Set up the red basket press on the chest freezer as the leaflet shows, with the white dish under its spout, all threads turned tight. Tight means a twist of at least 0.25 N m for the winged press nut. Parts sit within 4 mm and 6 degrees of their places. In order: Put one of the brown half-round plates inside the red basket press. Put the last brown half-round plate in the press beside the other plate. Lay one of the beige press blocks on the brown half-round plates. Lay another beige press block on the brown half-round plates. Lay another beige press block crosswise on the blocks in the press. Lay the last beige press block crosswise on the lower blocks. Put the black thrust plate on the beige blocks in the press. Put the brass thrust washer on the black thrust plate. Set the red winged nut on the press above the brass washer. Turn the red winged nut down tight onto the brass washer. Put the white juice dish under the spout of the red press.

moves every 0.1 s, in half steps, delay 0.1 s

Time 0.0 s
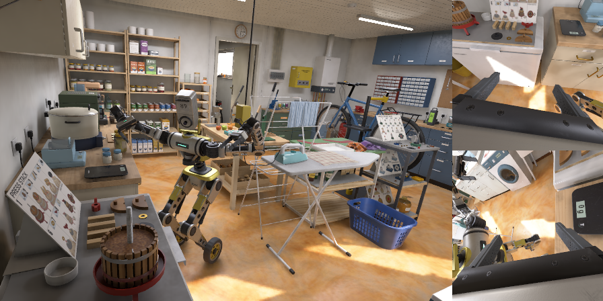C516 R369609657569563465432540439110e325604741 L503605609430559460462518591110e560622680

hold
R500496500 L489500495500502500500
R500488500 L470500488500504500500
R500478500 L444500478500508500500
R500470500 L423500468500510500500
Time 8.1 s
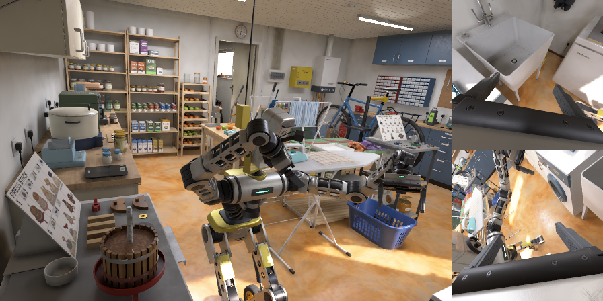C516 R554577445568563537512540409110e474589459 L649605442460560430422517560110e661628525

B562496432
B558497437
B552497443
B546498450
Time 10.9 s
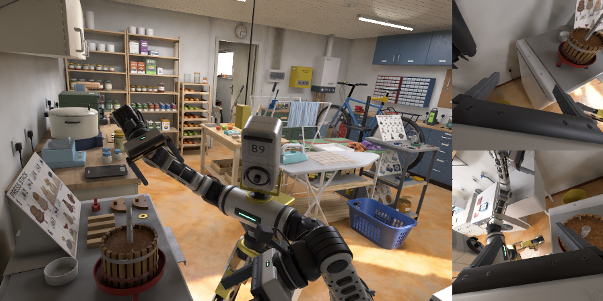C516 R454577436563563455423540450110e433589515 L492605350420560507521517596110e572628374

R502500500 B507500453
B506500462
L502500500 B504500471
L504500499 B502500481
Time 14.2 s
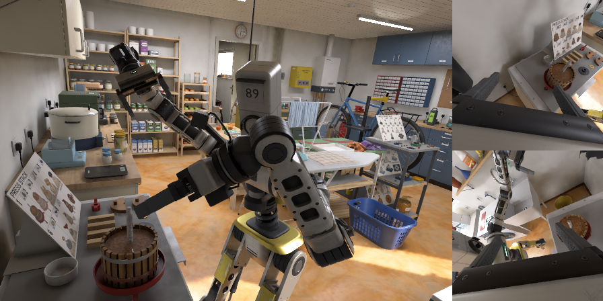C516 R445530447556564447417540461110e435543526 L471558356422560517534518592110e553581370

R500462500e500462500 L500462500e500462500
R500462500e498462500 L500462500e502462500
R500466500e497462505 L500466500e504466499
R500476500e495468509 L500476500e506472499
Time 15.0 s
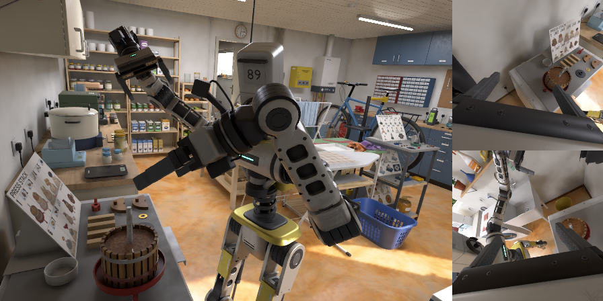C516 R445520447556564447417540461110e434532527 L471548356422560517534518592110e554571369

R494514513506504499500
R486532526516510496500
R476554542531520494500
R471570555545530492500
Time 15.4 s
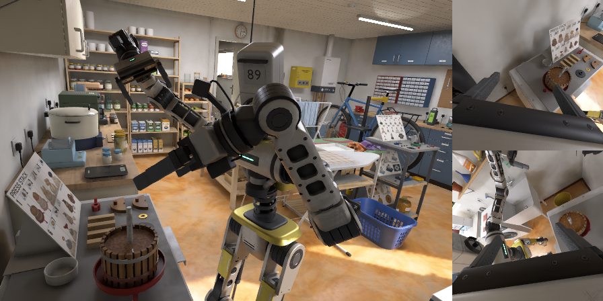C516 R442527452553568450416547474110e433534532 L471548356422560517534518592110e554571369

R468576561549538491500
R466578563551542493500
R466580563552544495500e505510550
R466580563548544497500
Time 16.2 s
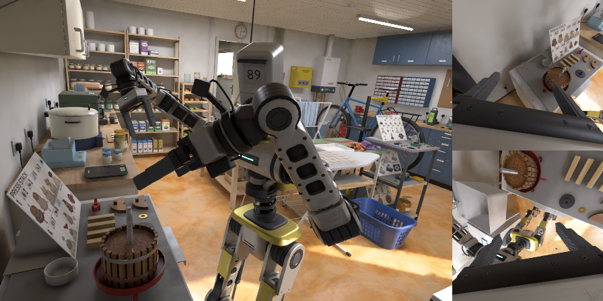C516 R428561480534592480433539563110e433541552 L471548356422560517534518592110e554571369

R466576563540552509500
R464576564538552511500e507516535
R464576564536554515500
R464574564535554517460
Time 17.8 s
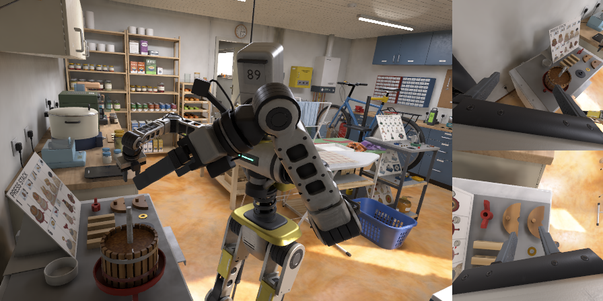C516 R399628534480587545580488558045e438570575 L471548356422560517534518592110e554571369

R482560531504530530500e498518500
R489542520502516516500e498510500
R495520509501506508500
R498506502
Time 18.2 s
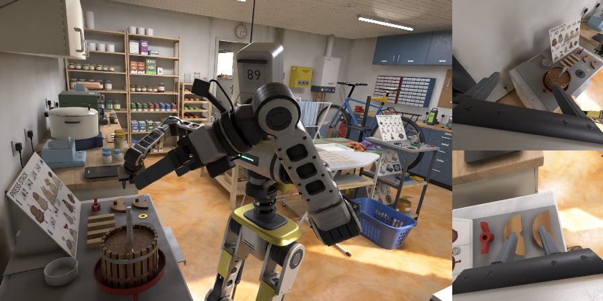C516 R397638539474582550589500545045e437572575 L471548356422560517534518592110e554571369

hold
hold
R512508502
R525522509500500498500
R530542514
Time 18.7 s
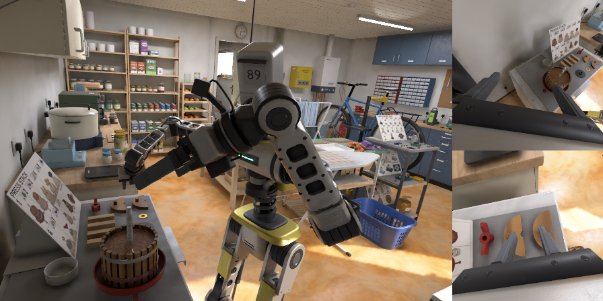C516 R398639539474582550589500545045e438573576 L471548356422560517534518592110e554571369

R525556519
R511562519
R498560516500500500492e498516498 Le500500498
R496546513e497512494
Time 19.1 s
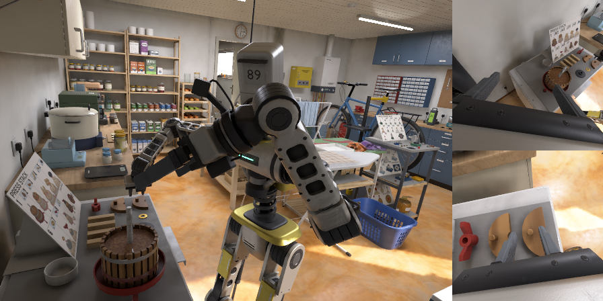C516 R402651543475583550589499545045e439576576 L471548356422560517534518592110e554571369

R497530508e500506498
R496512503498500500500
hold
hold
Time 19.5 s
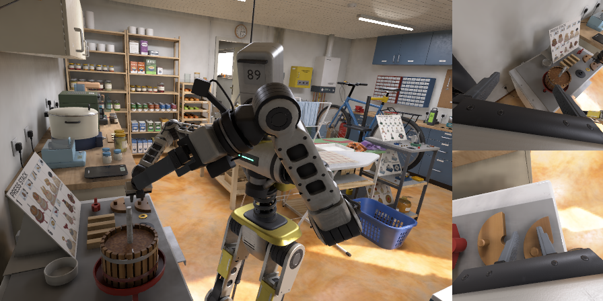C516 R402657544475583550589500545037e438577576 L471548356422560517534518592110e554571369

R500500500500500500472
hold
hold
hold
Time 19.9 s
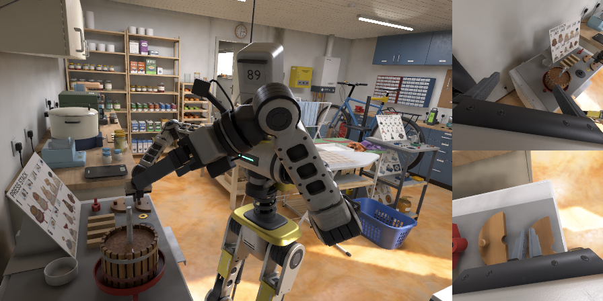C516 R402657544475583550589500545007e438577576 L471548356422560517534518592110e554571369

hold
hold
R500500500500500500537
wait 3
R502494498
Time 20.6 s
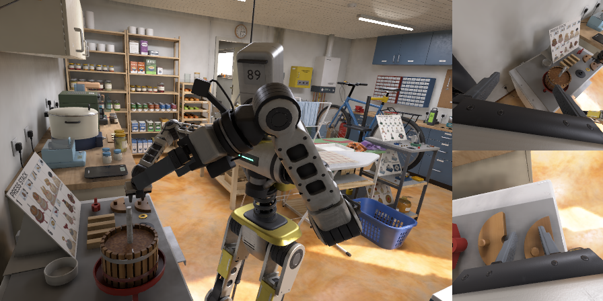C516 R402657544475583550589500545044e438577576 L471548356422560517534518592110e554571369

R503482495
R505468491
R507458489
R507460489
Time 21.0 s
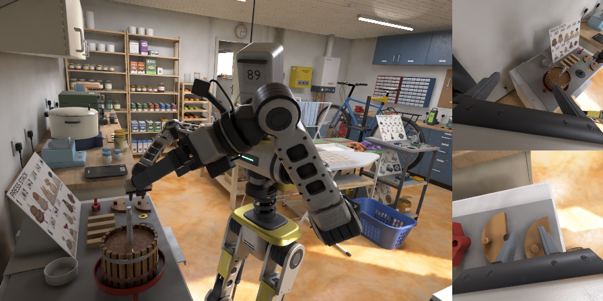C516 R402652543475583550589500545044e439576577 L471548356422560517534518592110e554571369

R505468491
R501480494
hold
hold
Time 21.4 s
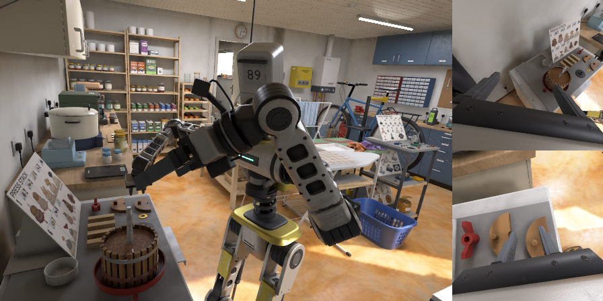C516 R403646541475583550589500545044e440576578 L471548356422560517534518592110e554571369

hold
R511508490500498500500
R519520479498498500500
R518536481498498498500
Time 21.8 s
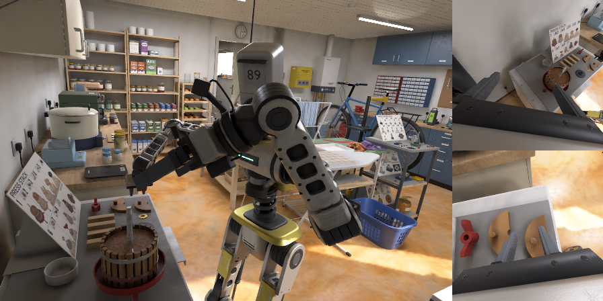C516 R405648539474583549589500546044e439576576 L471548356422560517534518592110e554571369

R511548490500498498492
R504542499
R499530504
hold
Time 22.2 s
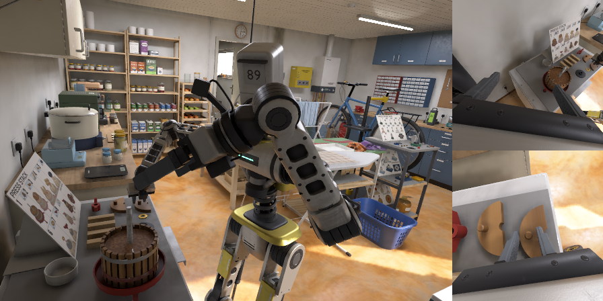C516 R406656538474583549588500547036e436577573 L471548356422560517534518592110e554571369

R500504502
hold
R500500500498500500472
hold
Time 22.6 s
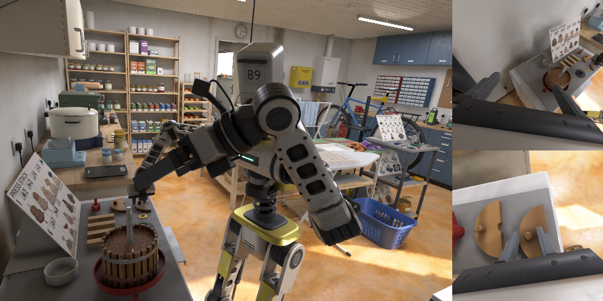C516 R406657538474584549588500547021e436577573 L471548356422560517534518592110e554571369

R500500500
hold
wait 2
R500480500
R500460498500498500500
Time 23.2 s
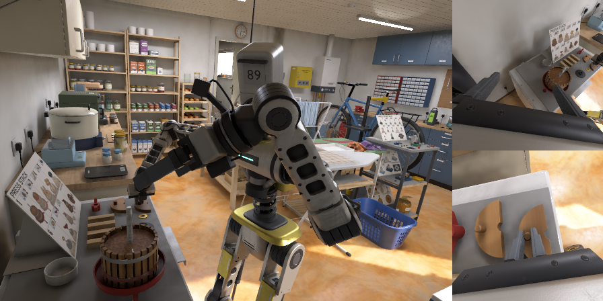C516 R406656538474584548588500547015e437577574 L471548356422560517534518592110e554571369

R502442484500486500500
R504430469502472500500
R503436451502458500500
R506448439500448500500
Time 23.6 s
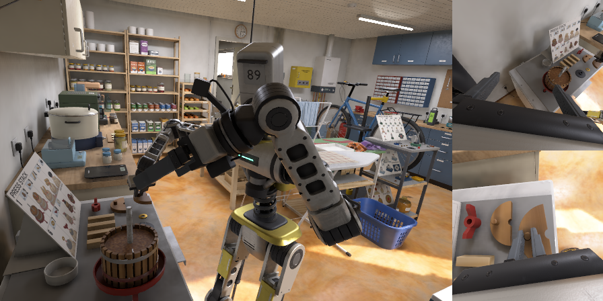C516 R407642532466584543577500563015e439575576 L471548356422560517534518592110e554571369

R509456432500444500500
R508456430500444502500e490486489
R510456428500444500500e492484489
R512458428500444500500e492486489
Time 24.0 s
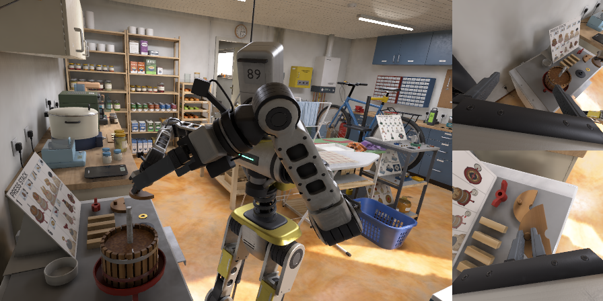C516 R408632517451583525544500590015e437573574 L471548356421559517534518592110e555570369

R512458430500446500500e492488489
R512456430498446500500
R514456429500444500500
R518456429500444500500
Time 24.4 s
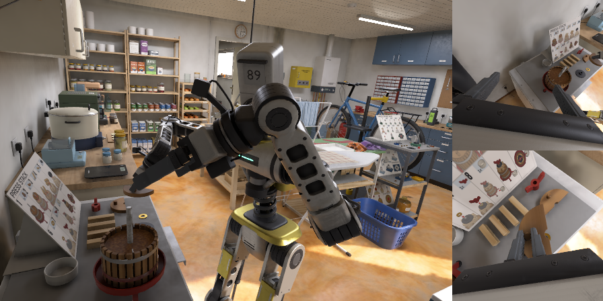C516 R411623501445583503504500600015e435570571 L471548356422560517534518592110e554571369

R521456430500444500500
R521456430498446500500
R523456432498446500500
R525456432500444500500
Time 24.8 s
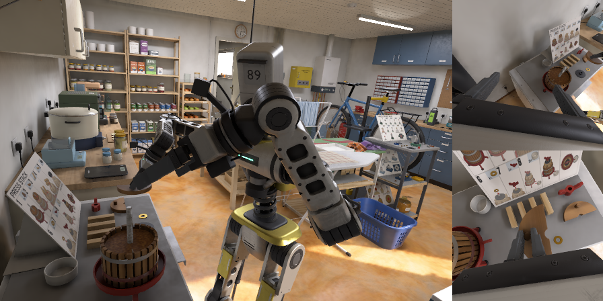C516 R416613486449583480464500593015e433567569 L471548356422560517534518592110e554571369

R527454434500444500500e494476483
R529454435500444500500
R531454435500444500500
R534456437498444500500
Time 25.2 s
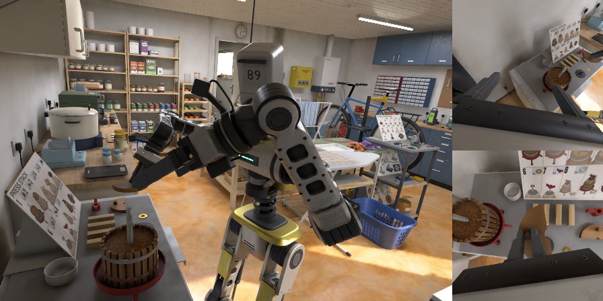C516 R422604472462584461428500570015e431562564 L471548356422560517534518592110e554571369

R536456436498444500500
R536458438500446500500
R538462438500446500500
R541466436500444500500e488474455
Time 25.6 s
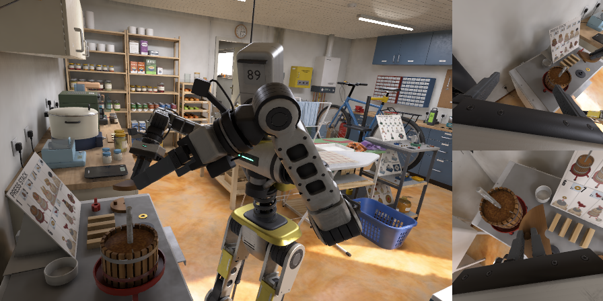C516 R430595458481584449406500535015e429558557 L471548356422560517534518592110e554571369

R543470435498444500500
R543474433498444500500
R545484433500444500500
R545490435500444500500
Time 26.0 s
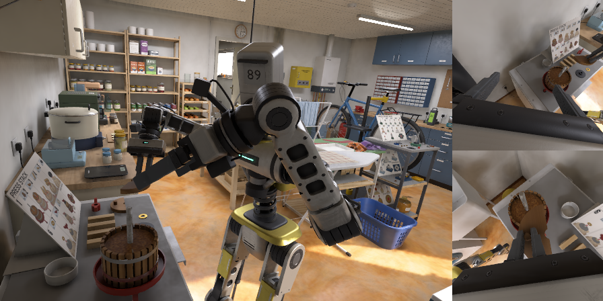C516 R439589443504584445400500493015e425555543 L471548356422560517534518592110e554571369

R548496437498446500500
R546500439498450500500
R537504450498462500500
R525506464500476500500
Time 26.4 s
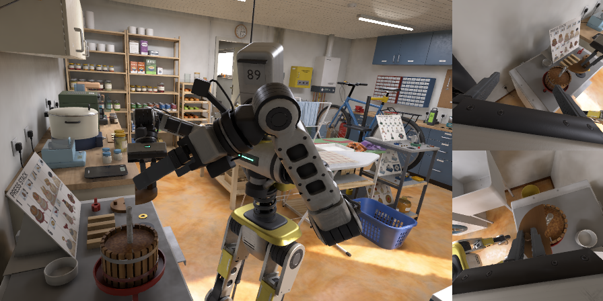C516 R448589430523584450409500458015e423556528 L471548356422560517534518592110e554571369

R514504482
hold
R500500500
hold
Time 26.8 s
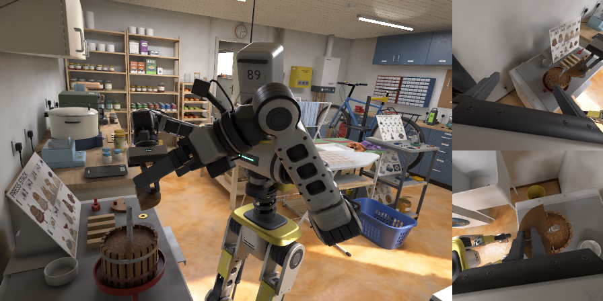C516 R450590428526584451411500454015e423556524 L471548356422560517534518592110e554571369

R498502498
R497514492
R494528485e499506492
R489546479498500500500e498512486
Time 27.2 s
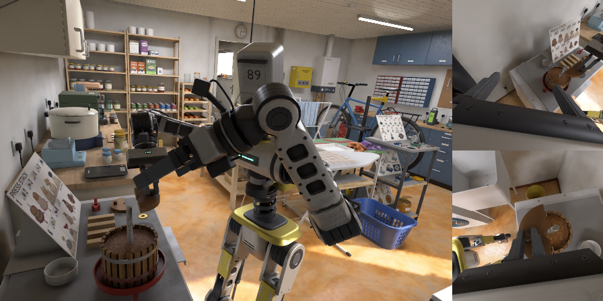C516 R449593426525584451411500454015e423557523 L471548356422560517534518592110e554571369

R485560478
R488570484
R491572491
R495566497
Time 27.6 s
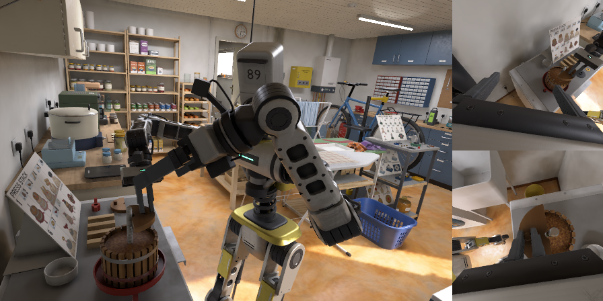C516 R447607422525583451411500454015e422563521 L471548356422560517534518592110e554571369

R498556500500500502500
R498540500
R500530500
R500524500
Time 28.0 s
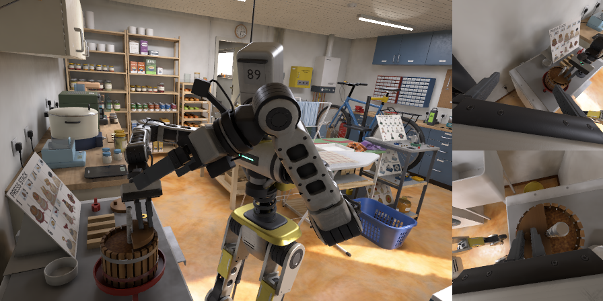C516 R446617422525584451411499454015e422567520 L471548356422560517534518592110e554571369

R500520500
R500512500
hold
hold
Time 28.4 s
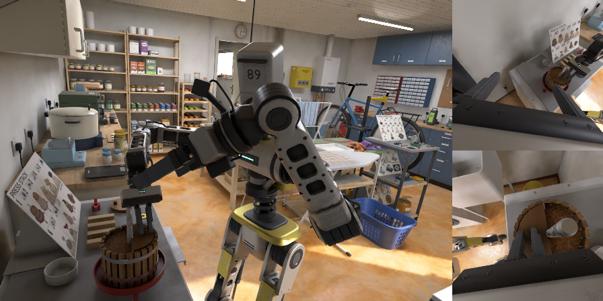C516 R446620422525584451411499454015e422569520 L471548356422560517534518592110e554571369

hold
R500500500500500500510
hold
hold
hold
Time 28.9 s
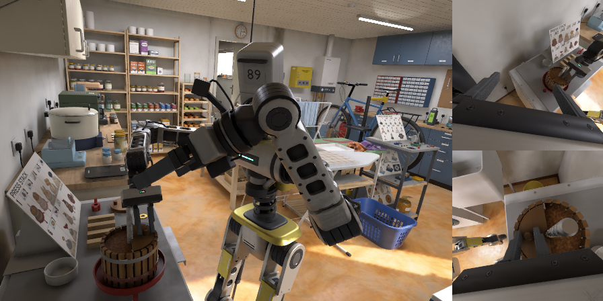C516 R446620422525584451411499454025e422569520 L471548356422560517534518592110e554571369

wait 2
R495484511
R489468524
R474462546500502500500
R461470566498504498500
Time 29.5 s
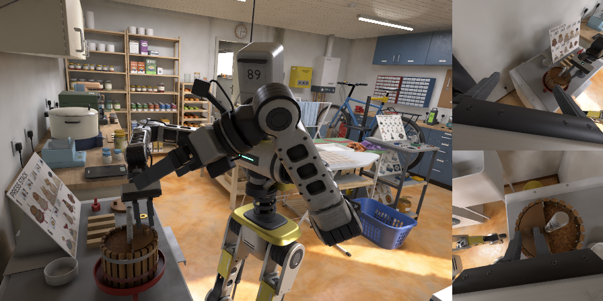C516 R444615428524584451411499455025e421567526 L471548356421559517534518592110e554571369

R451494582498506498500e505500590
R448518588500508498500
R446528590500508500500
R446532590500508500500
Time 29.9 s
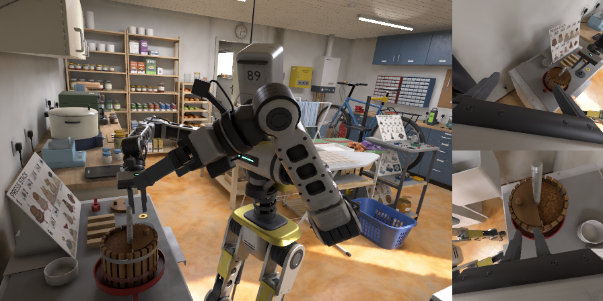C516 R433617446522583448408499460025e424569547 L471548356422560517534518592110e554571369

R446532588498510498500
R446530588498510498500
R446530590500508500500
R446530590500508500500
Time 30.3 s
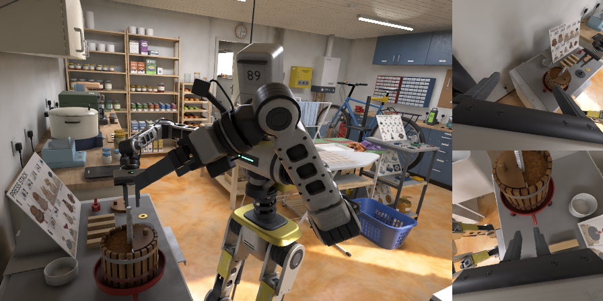C516 R421623466519582446406499466025e431574565 L471548356422559517534518592110e554571369

R444530589500510500500
R444530589500510498519
R446530590500508498500
R446530590498508500500
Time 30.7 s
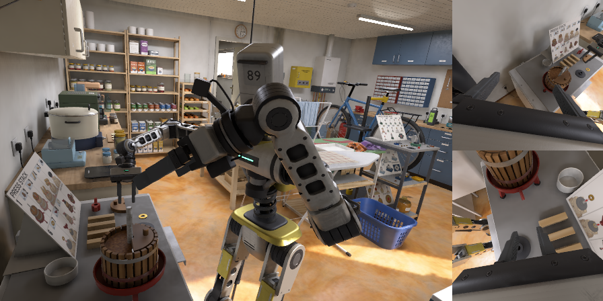C516 R410630486516581444404500473044e439576577 L471548356422559517534518592110e554571369

R446530590498510500500
R446530590500510500500
R444530589500510500500
R444532589500508500500
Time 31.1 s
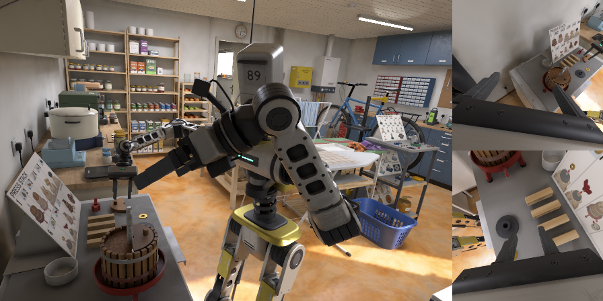C516 R398636506512580442402500480044e445576583 L471548356422559517534518592110e554571369

R446532590498508500500
R446530588498510500500
R447528586500510500500
R453526579500508500500
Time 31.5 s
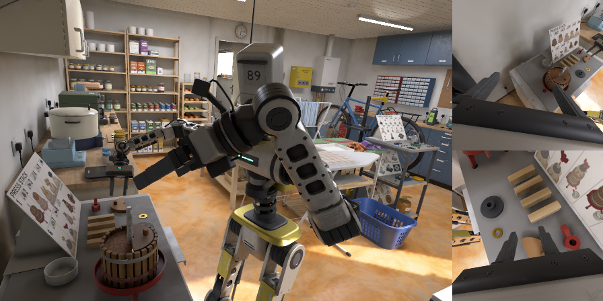C516 R386642525508579440401500486044e446576583 L471548356422559517534518592110e554571369

R464522560
R475514540500504500500
R487506520
hold
